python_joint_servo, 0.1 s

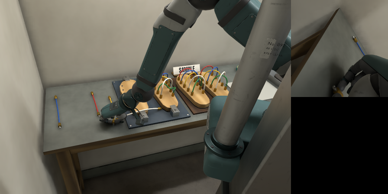R joints -82 51 113 -24 -32, 144 537 -11, 33 7 -94, -29 96 -3, 1, tips 18 34 106, 19 57 108, 7 44 69. Torso joints 683. Base. Camera -436 279 612, 77 18 -61, 27 -96 6
arm.servo_j([-1.424, 0.884, 1.974, -0.415, -0.559])
arm.gripper.move(0.001)
arm.move_thumb(0.018, 0.034, 0.106)
arm.move_index(0.019, 0.057, 0.108)
arm.move_middle(0.007, 0.044, 0.069)
torso.move(0.683)
base.move(0.000, 0.000, 0.000)

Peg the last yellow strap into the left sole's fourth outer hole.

arm.servo_j([-1.424, 0.885, 1.973, -0.415, -0.559])
arm.gripper.move(0.000)
arm.move_thumb(0.017, 0.035, 0.105)
arm.move_index(0.019, 0.054, 0.106)
arm.move_middle(0.007, 0.044, 0.066)
